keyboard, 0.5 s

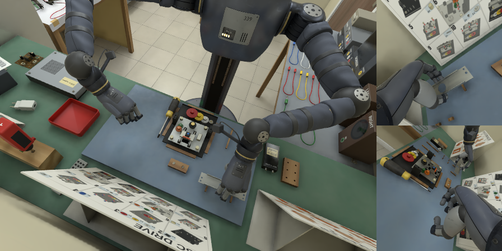R -151 599 402, 0 100 0, 91 0 -41, 17, tips 17 25 107, 17 70 108, 6 43 74, -10 40 66, -21 39 60. L 181 647 187, -1 100 -3, 38 3 93, 30, tips 15 -23 124, 24 -68 125, 6 -68 125, -10 -42 56, -22 -42 51. Camera 708, 9 84 54, 99 -10 0

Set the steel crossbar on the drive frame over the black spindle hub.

L> a33 r46 w83 x15
